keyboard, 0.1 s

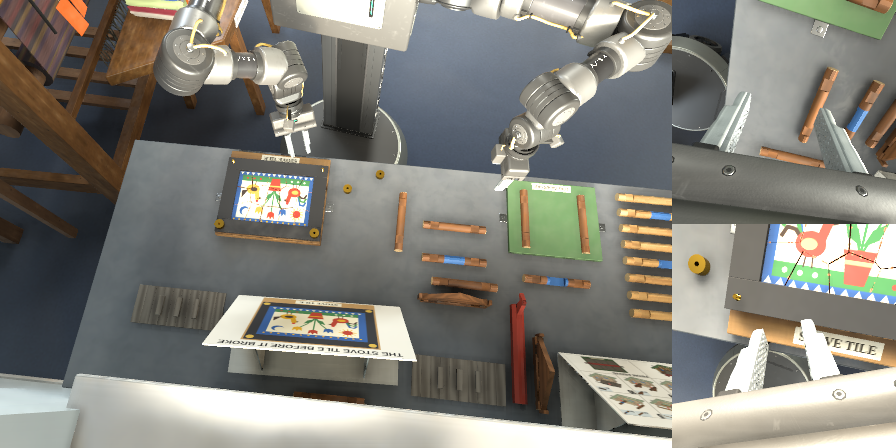R -91 1096 628, 13 90 -41, -96 1 -29, 34. L 409 997 508, 0 100 0, -6 0 -100, 63. Base. Camera 1179, 1 94 35, 100 -1 0

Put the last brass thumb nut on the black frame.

B 0 0 1.0
